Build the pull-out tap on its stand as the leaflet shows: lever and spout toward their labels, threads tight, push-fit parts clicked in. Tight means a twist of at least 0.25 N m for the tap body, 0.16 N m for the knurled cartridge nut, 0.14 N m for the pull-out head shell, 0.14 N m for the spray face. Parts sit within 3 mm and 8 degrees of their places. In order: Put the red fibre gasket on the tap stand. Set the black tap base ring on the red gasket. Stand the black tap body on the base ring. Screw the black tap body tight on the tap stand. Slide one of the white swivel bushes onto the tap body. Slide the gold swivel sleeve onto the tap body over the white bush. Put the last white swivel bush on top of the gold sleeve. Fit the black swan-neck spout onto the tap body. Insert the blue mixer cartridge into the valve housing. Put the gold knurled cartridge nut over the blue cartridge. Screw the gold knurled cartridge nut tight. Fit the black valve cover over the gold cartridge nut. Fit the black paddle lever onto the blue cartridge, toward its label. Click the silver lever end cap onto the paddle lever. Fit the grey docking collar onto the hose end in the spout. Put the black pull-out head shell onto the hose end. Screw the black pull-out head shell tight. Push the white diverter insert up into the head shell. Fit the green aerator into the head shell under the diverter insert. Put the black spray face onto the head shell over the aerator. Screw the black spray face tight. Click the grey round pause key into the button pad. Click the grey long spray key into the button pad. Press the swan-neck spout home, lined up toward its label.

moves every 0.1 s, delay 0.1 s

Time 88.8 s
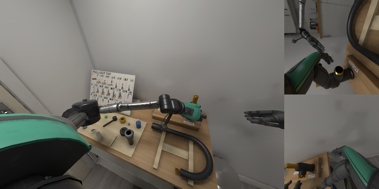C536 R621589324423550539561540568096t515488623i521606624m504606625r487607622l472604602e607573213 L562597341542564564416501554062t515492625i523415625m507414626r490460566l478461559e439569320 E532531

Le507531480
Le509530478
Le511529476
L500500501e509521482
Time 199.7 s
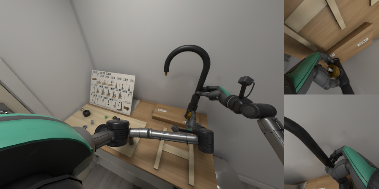C536 R574574356432541561566499575019t522531623i522566625m505564625r490543556l478542551e588586229 L565606342535500594499400501057t516490624i524418626m506418625r490459560l478460554e470584309 E532531

Lr500501505l500501504
Ll500501504
L500500500
L499500498r500500501
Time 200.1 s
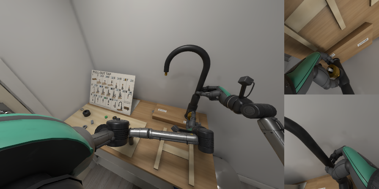C536 R574574356432541561566499575019t522531623i522566625m505564625r490543556l478542551e588586229 L565606342535500594499400501057t515490624i524417625m506417625r490460565l478461559e470584309 E532531

L497500494
L495500489
L494500485
L493500483
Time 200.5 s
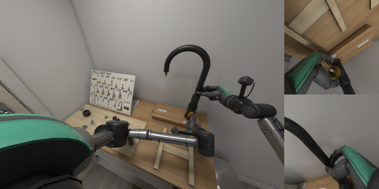C536 R574574356432541561566499575019t522531623i522566625m505564625r490543556l478542551e588586229 L563606338535501594499400501057t515490624i524417625m506417625r490460566l478461559e469585308 E532531

L493500484
L494500486
L496500491
hold
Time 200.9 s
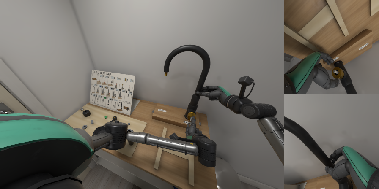C536 R574574356432541561566499575019t522531623i522566625m505564625r490543556l478542551e589586229 L561606332535501594499400501057t515490624i524417625m506417625r490460566l478461559e468586307 E532531

L500500500
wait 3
Li499499500m500501500
Lt500505501i498493501m499510497
Lt500513501i495485501m499528481
Lt500519499i494481498m500534463
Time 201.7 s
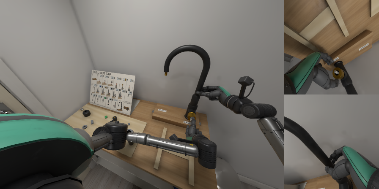C536 R574574356432541561566499575019t522531623i522566625m505564625r490543556l478542551e588586229 L561606332535500594500400501058t515491624i523415626m506421624r490460566l478461559e468587307 E532531

Lt500516498i493486497m501525461
Lm501510474
Lt500504499
Lm500501494
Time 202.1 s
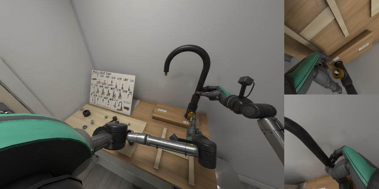C536 R574574356432541561566499575019t522531623i522566625m505564625r490543556l478542551e588586229 L561606332535500594500400501071t515512623i515394624m506456579r490460566l478461559e468587307 E532531

Lm500500496
L499499501498500496500t500495502i500505502
L498497504496500490500t500489502i500511502
L497495506493500484500t500493502i500507502m500500499
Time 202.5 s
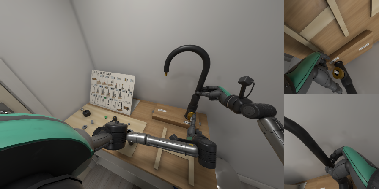C536 R574574356432541561566499575019t522531623i522566625m505564625r490543556l478542551e588586229 L560606332535501594496400503067t515509624i515397625m506456575r490460566l478461559e465587307 E532531

L496494507491500479500t501476502i501523503m500500497r500500498l501499498
L496495506490500476500t500498499i500503499m501500500r499500500l501500500
L497495507490500474500m500500501r500500501l500500501e469507495
L497495507490500475500t500503499i500497499m500500501r500500501l500500501
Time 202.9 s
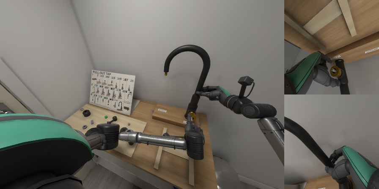C536 R574574356432541561566499575019t522531623i522566625m505564625r490543556l478542551e589586229 L559604335535502594465407515046t515495626i515412627m507456573r490460565l479461559e454589306 E532531

L496495506491501477500t500503499i500496499
L497495505492501481500i500497500
L498495505494500485500
L498496504496500490500i500499500
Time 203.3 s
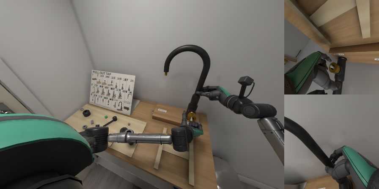C536 R574574356432541561566499575019t522531623i522566625m505564625r490543556l478542551e589586229 L558602337536503593441423525053t515500624i515407625m506456574r490460566l479461560e447590305 E532531

hold
hold
hold
L500500501500500500500
L501500501
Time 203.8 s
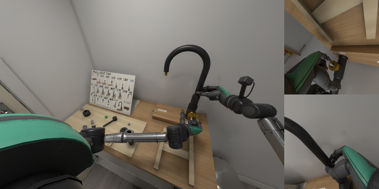C536 R574574356432541561566499575019t522531623i522566625m505564625r490543556l478542551e588586229 L558601338536503593435430528055t515501624i515406625m506456574r490460566l479461559e444590304 E532531

L503500505500500499500
L505501509501500499500
L501503510
L494505509
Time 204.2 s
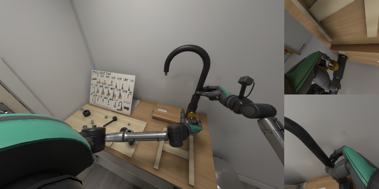C536 R574574356432541561566499575019t522531623i522566625m505564625r490543556l478542551e588586229 L559601340536502593434430527055t515501624i515406625m506456574r490460566l479461559e444590305 E532531

L489504510
L487501510
L487496510
L488493509i503504501
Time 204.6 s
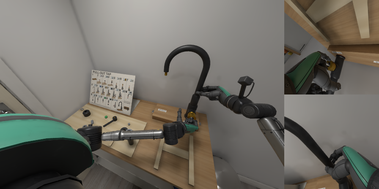C536 R574574356432541561566499575019t522531623i522566625m505564625r490543556l478542551e588586229 L555602342537502593434430528057t515501624i513401624m506456574r490460566l479461559e441589305 E532531

L491489507
L494485505i501510502
L499483504i499512502
L503482502i498513502
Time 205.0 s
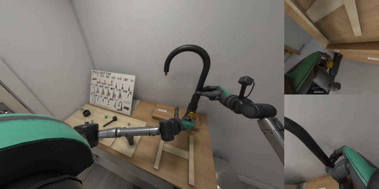C536 R574574356432541561566499575019t522531623i522566625m505564625r490543556l478542551e589586229 L551599344537503593435429528058t515501624i520399624m506456574r490460566l479461559e437587306 E532531

L509482499i496512501
L513485498i495506500
L514493496i496500500
L514497496i496497500
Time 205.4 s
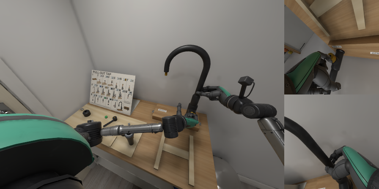C536 R574574356432541561566499575019t522531623i522566625m505564625r490543556l478542551e589586229 L555593343536502593434430527050t515501624i517415626m506456574r490460566l479461559e440586308 E532531

L513502495i495493499
L513506495i496489499
L511511496i498487499
L507515497i500486498
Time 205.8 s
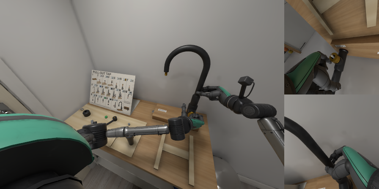C536 R574574356432541561566499575019t522531623i522566625m505564625r490543556l478542551e589586229 L560594341536501593433430527052t515501624i512412626m506456574r490460566l479461559e447588307 E532531

L502517499i501488498
L498517501i502493499
L494515503i504498500
L491512504
